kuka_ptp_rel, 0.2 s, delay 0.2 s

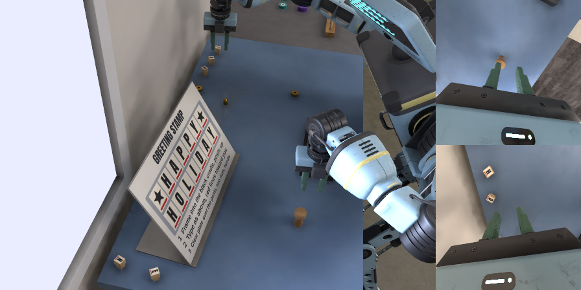R joints 140 40 -105 64 -76 94 116, 629 -356 139, -1 0 -100, -100 8 1, 35. L joints 138 67 -90 127 105 -98 -36, 397 297 131, 0 -1 -100, -99 12 0, 32. Torso joints 347. Base. Camera 670 1083 1033, -2 -72 -69, -100 1 2

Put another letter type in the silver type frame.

R: PTP_REL {A1 -3.57, A2 -4.43, A3 -0.53, A4 -9.91, A5 0.12, A6 -1.61, A7 10.95}
L: PTP_REL {A1 0.02, A2 -0.02, A3 0.01, A4 0.04, A5 0.02, A6 -0.01, A7 0.07}
